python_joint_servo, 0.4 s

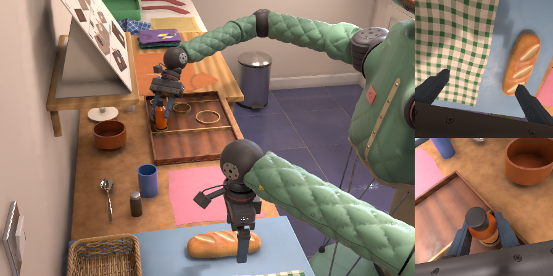R joints 75 64 -79 107 104 -47 -30, 801 -273 79, 32 65 -69, 89 -45 -1, 37. L joints 89 72 -80 115 93 -98 44, 667 428 162, 0 0 -100, 0 -100 0, 110. Torso joints 573. Base. Camera 850 1158 915, -13 -83 -55, -99 14 2
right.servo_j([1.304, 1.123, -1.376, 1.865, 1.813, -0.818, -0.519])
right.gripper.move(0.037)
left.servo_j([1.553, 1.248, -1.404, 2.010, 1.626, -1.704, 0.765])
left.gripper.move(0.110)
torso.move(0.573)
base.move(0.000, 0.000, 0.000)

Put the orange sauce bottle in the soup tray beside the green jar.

right.servo_j([1.291, 1.122, -1.377, 1.862, 1.811, -0.809, -0.528])
right.gripper.move(0.032)
